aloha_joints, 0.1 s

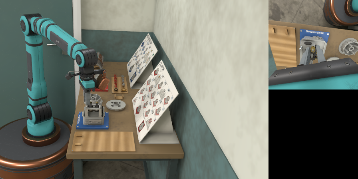R joints 60 -3 101 0 81 -72, 346 -493 116, 0 0 -100, -21 98 0, 22. Camera 265 -1710 776, 23 87 -44, 97 -22 7
[1.045, -0.044, 1.767, -0.003, 1.419, -1.253, 0.20]

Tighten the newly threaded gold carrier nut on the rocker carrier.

[1.045, -0.044, 1.767, -0.004, 1.420, -1.253, 0.00]
